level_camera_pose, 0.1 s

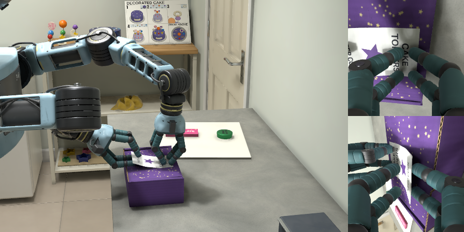R -113 578 1274, 84 53 13, -52 85 -8, 13, tips 19 -15 131, 19 15 131, -19 14 131, -19 -15 131. L -21 587 1279, -9 100 -1, 98 10 16, 5, tips 19 11 131, 19 -10 131, -19 -11 131, -19 11 131. Base. Camera 679, 0 34 94, 100 0 0
R472644569584553513448585492013t500500500i500500500m500500500r500500500 L495647570491600499598510516005t500500500i500500500m500500500r500500500 B500500500

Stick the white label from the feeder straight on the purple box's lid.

R470645568583554513447584491013i500499500 L495648570490600499598510516008t500503501i500499500m500500501r500505502
